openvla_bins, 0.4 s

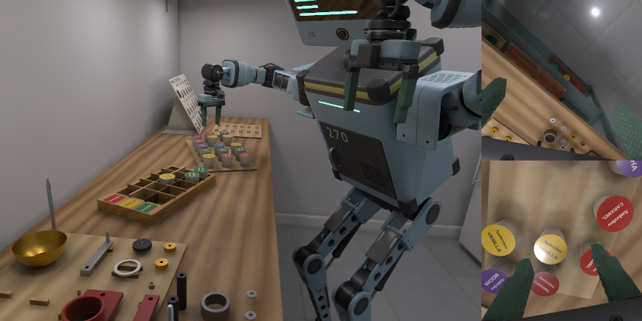R -127 -161 1434, -6 94 32, -73 18 -65, 60. L 244 -93 622, -5 95 31, 45 30 -84, 110. Base. Camera 421, 5 -95 -31

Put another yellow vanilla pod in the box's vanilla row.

131 124 141 127 125 128 140 128 128 128 128 128 128 255 128 128 128
